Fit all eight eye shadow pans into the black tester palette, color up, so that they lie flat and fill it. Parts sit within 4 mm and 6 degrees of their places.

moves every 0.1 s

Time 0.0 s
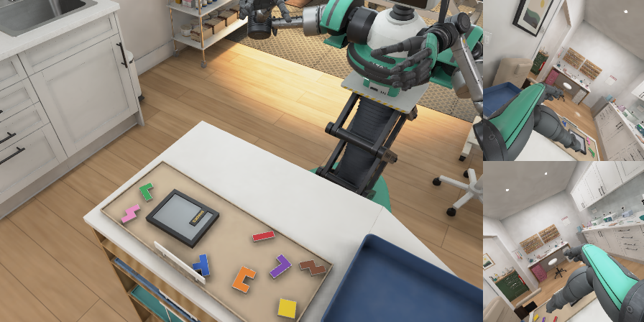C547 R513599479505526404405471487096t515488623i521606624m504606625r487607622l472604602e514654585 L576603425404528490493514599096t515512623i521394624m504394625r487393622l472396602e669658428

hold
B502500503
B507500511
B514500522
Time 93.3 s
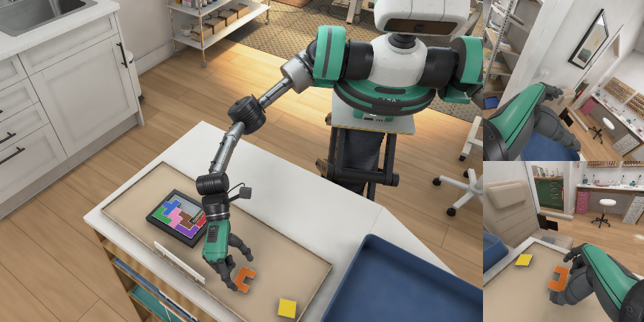C547 R496700350553581474457500410047t515504624i515589625m506543574r490540566l478539560e501672466 L624603369423528443445514582096t515512623i521394624m504394625r487393622l472396602e702658419

R501503499500499500500
R500501500
hold
hold
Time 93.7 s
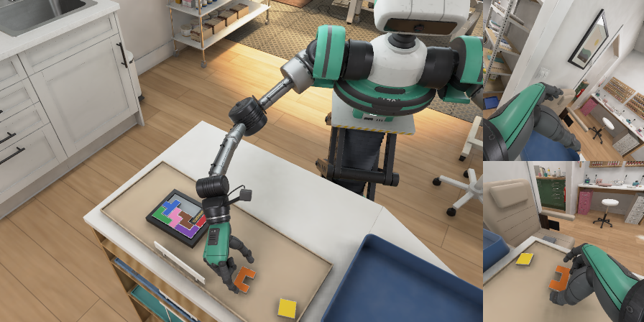C547 R497700349554580475458500409047t515504624i515589625m506543574r490540566l478539560e501673465 L624603369423528443445514582096t515512623i521394624m504394625r487393622l472396602e703658419

hold
hold
R499502500
R499504500
R500505500
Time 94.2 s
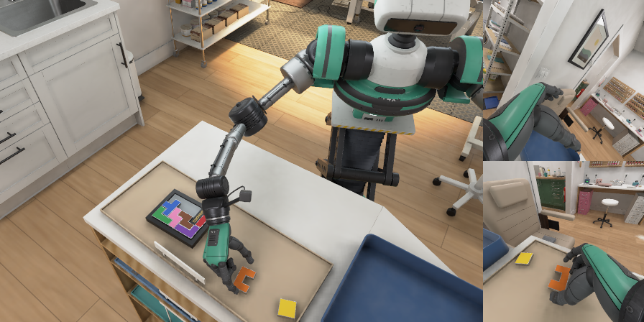C547 R496701349554581475458500409047t515504624i515589625m506543574r490540566l478539560e501673465 L624603369423528443445514582096t515512623i521394624m504394625r487393622l472396602e703658419

R500505500500501500500
R500505500
R500505500
R500505500
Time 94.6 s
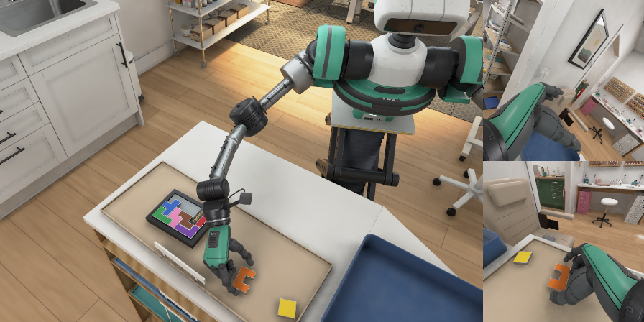C547 R496704349553581474457500410047t515504624i515589625m506543574r490540566l478539560e502674465 L624603369423528443445514582096t515512623i521394624m504394625r487393622l472396602e703658419

R500504500
R500503500
R500503500
R500503500
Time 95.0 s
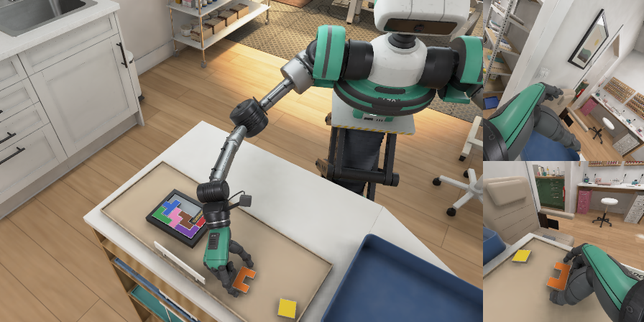C547 R496705349553581474457500410047t515504624i515589625m506543574r490540566l478539560e502674465 L624603369423528443445514582096t515512623i521394624m504394625r487393622l472396602e703658419

R500499500
R501499500
hold
hold
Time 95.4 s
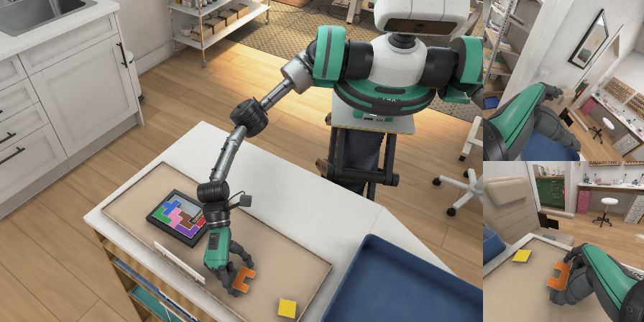C547 R496705349553581474457500410047t515504624i515589625m506543574r490540566l478539560e502674465 L624603369423528443445514582096t515512623i521394624m504394625r487393622l472396602e703658419

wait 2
R500499500t500502500i500497500
Rt500504500i500495500
R500498500t500504500i500495500
Rt500504500i500495500
Rt500504500i500495500
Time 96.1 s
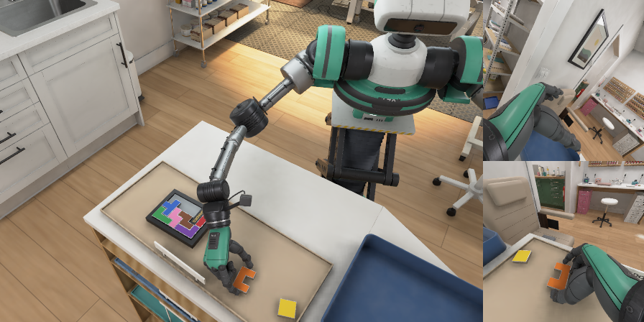C547 R496705349553581474457500410041t515508624i515584625m506543574r490540566l478539560e502674465 L624603369423528443445514582096t515512623i521394624m504394625r487393622l472396602e703658419

Rt500504500i500495500
Rt500499500i500499500
Rt500504500i500496500m500500499r500500499l501500499
Rt500506500i500495500m500500497r500500497l501500497
Ri500494500
Rt500506500m500500497r500500497l501500497
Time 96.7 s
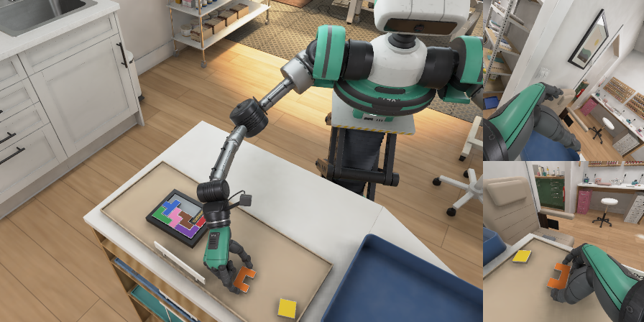C547 R496705349553581474457500410037t515510625i515581626m506543572r490540564l479539557e502674465 L624603369423528443445514582096t515512623i521394624m504394625r487393622l472396602e703658419

Rm500500497r500500497
R500499501m500500497l500501498
R496494506500503500500m500500497r500501498
R491488513500507500500
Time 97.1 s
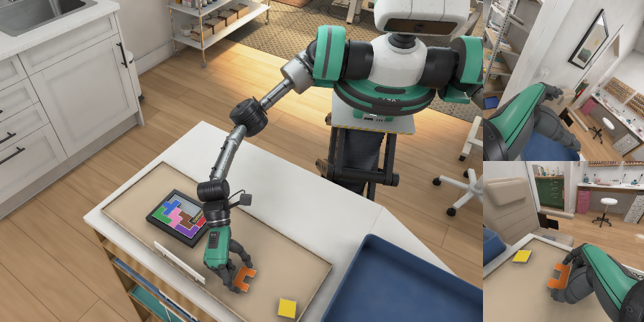C547 R496704349553581474457500410037t515510625i515580626m506544568r490540561l479540555e501674466 L624603369423528443445514582096t515512623i521394624m504394625r487393622l472396602e703658419

R484485522500514500500m500501498r500501498l500501499
R479486529500520500500
R476487534500525500500
R476489536500527499500
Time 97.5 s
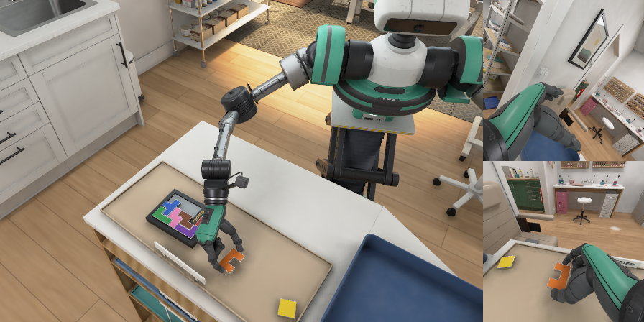C547 R487698360543581460433499426037t515510625i515580626m506545566r490541559l478541554e493671482 L624603369423528443445514582096t515512623i521394624m504394625r487393622l472396602e703658419

R476491537500529499500
R476493536500529499500
R476494535500529500500
R475495535501529500500
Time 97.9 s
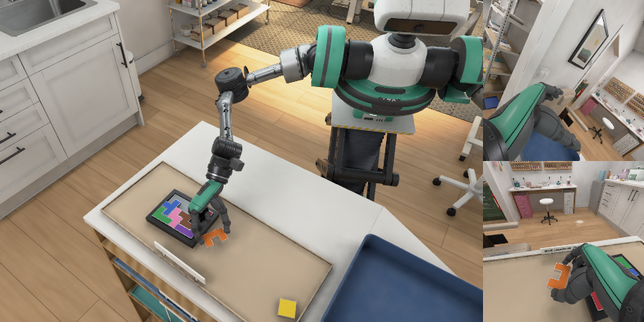C547 R477695375524580445409499459037t515510625i515580626m506545566r490541559l478541554e488664497 L624603369423528443445514582096t515512623i521394624m504394625r487393622l472396602e703658419

R475496534501530499500
R475497534501530499500e496483512
R476498534501530500500e497485507
R475499534501530500500
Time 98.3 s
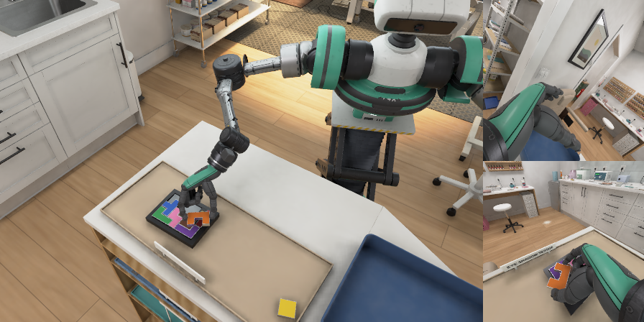C547 R467693387503580441400500495037t515510625i515580626m506545566r490541559l478541554e486656503 L624603369423528443445514582096t515512623i521394624m504394625r487393622l472396602e703658419

R475500534500530500500
R476502533500529500500
R478504530501526500500
R482506525501522499500
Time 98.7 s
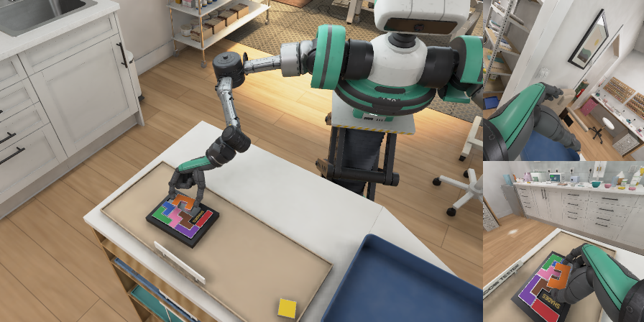C547 R456694402476580445408499539037t515510625i515580626m506545566r490541559l478541554e486656503 L624603369423528443445514582096t515512623i521394624m504394625r487393622l472396602e703658419

R487508517501516499500
R491508511501510499500
R496506506501505500500
R498504503
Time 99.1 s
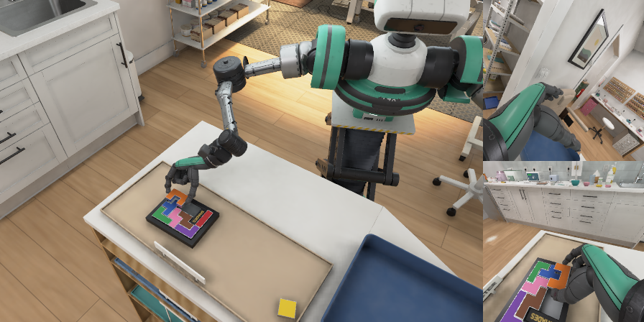C547 R451696407468581450415499553037t515510625i515580626m506545566r490541559l478541554e487659502 L624603369423528443445514582096t515512623i521394624m504394625r487393622l472396602e703658419

hold
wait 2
R500500501
R500501501501502499500
R501502501502502499500
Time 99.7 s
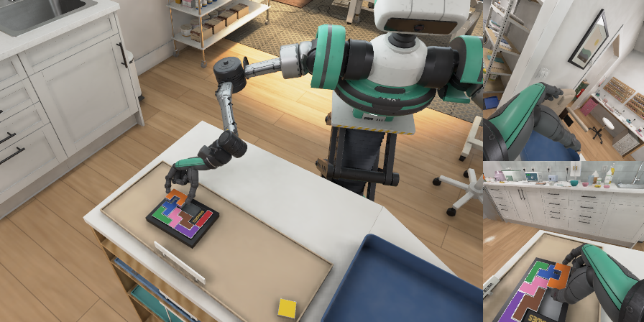C547 R451697408468581451416499554037t515510625i515580626m506545566r490541559l478541554e487660502 L624603369423528443445514582096t515512623i521394624m504394625r487393622l472396602e703658419

R501504500
R500505500
R500505500
R500504501
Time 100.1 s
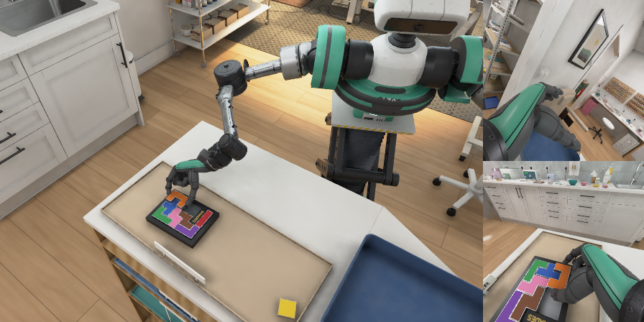C547 R451699408468582453416499555037t515510625i515580626m506545566r490541559l478541554e487661501 L624603369423528443445514582096t515512623i521394624m504394625r487393622l472396602e703658419

R500503501
R500501500
hold
hold
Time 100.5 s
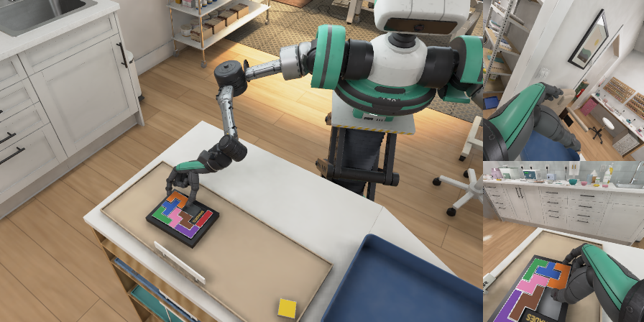C547 R451700408468582453416499555037t515510625i515580626m506545566r490541559l478541554e487662501 L624603369423528443445514582096t515512623i521394624m504394625r487393622l472396602e703658419

hold
R500501500t500503500i500497500
Rt500501500i500499500
Rt500499500i500501500
Rt500498500i500502500
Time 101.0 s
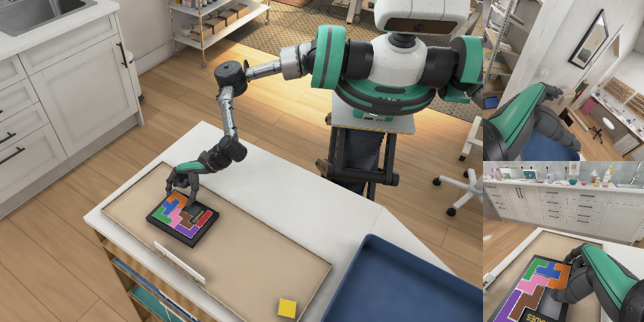C547 R451700408467582453416499555039t515509625i515581626m506545566r490541559l478541554e488662501 L624603369423528443445514582096t515512623i521394624m504394625r487393622l472396602e703658419

Rt500497500i500503500
R500499501t500497500i500503500
R500497501t500498500i500503500
R500495500t500501500i500503500m500500502r500500501l500500501
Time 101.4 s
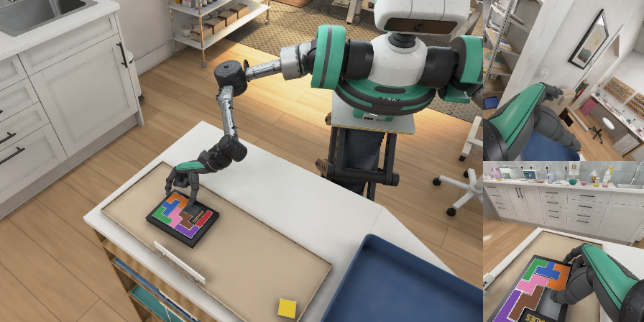C547 R451700408468582453416499555043t515506625i515585626m506545566r490541559l478541554e487662501 L624603369423528443445514582096t515512623i521394624m504394625r487393622l472396602e703658419

R500492500t500501500m500499505r500500503l500498503
R501491500m500499505r500500504l500499504
R501494500m500499505l501499504
Rm500500503r500500502l501500502
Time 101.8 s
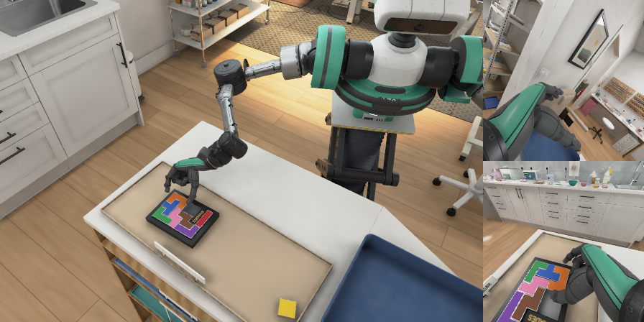C547 R451697408468582453416499555043t515507625i515586626m506543571r490541563l478539557e487661501 L624603369423528443445514582096t515512623i521394624m504394625r487393622l472396602e703658419

Rm500500502r500500502l500500502
Rl500500501
R501499499t500501500i500499500m500500501r500499502
R505494494500497500500t500504500i500496500
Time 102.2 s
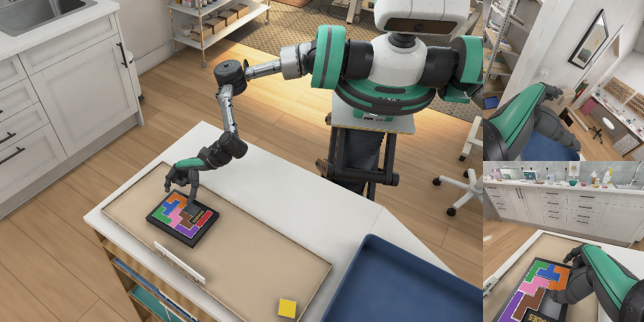C547 R452697407468582453416499555042t515507625i515586626m506543574r490540566l478539559e487661501 L624603369423528443445514582096t515512623i521394624m504394625r487393622l472396602e703658419

R511490488500493500500
R520490478500487500500i500496500
R527492470499480500500t500503500i500496500
R532493464499474500500t500503500e500502494
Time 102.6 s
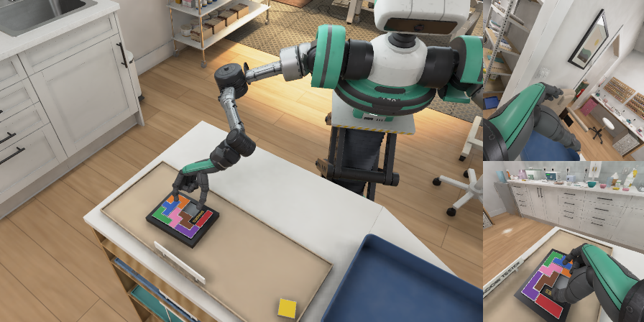C547 R461693397479582446406499534035t515512625i515580626m506543574r490540566l479539559e488663499 L624603369423528443445514582096t515512623i521394624m504394625r487393622l472396602e703658419

R534496461499471499500t500503500e501503493
R535497460499470499500t501503500i501495500m500500499r500500499e502506491
R535497460499470500500t500501500i500499500m499500500r499500500
R535500460499469500500i500501500
